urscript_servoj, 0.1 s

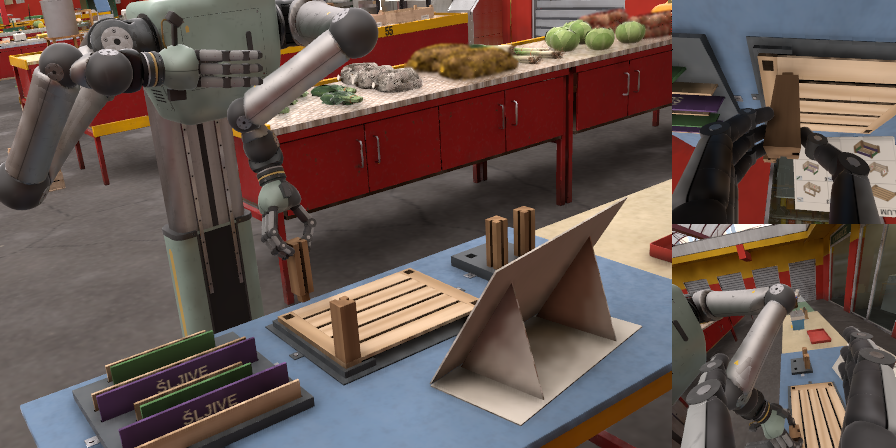R joints 22 47 12 130 -68 38 168, 407 -128 559, 4 100 -8, 100 -4 -8, 126, tips 0 -75 145, 23 74 147, 0 74 147, -23 74 147. L joints 91 -10 -123 119 -77 -40 127, 383 -33 156, 49 -6 -87, 10 99 -2, 29, tips 0 24 144, 23 -20 146, 0 -23 147, -23 -22 147. Torso joints 910. Base. Camera 1642 -779 722, -78 53 -34, 59 80 -10
servoj([0.3809, 0.8182, 0.2164, 2.2605, -1.1800, 0.6583, 2.9360]) # right
rq_move(0) # right
set_thumb([0.000, -0.075, 0.145]) # right
set_index([0.023, 0.074, 0.147]) # right
set_middle([0.000, 0.074, 0.147]) # right
set_ring([-0.023, 0.074, 0.147]) # right
servoj([1.5959, -0.1719, -2.1459, 2.0808, -1.3455, -0.6994, 2.2248]) # left
rq_move(196) # left
set_thumb([0.000, 0.024, 0.144]) # left
set_index([0.023, -0.020, 0.146]) # left
set_middle([0.000, -0.023, 0.147]) # left
set_ring([-0.023, -0.022, 0.147]) # left
set_torso([0.910])
set_base([0.000, 0.000, 0.0000])

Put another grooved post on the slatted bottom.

servoj([0.3802, 0.8163, 0.2099, 2.2599, -1.1793, 0.6528, 2.9319]) # right
servoj([1.5802, -0.2406, -2.1453, 1.9947, -1.3112, -0.6701, 2.1921]) # left
rq_move(226) # left
set_thumb([0.000, -0.001, 0.133]) # left
set_index([0.023, -0.010, 0.143]) # left
set_middle([0.000, -0.005, 0.141]) # left
set_ring([-0.023, -0.006, 0.142]) # left
set_torso([0.911])
set_base([0.000, 0.000, 0.0002])
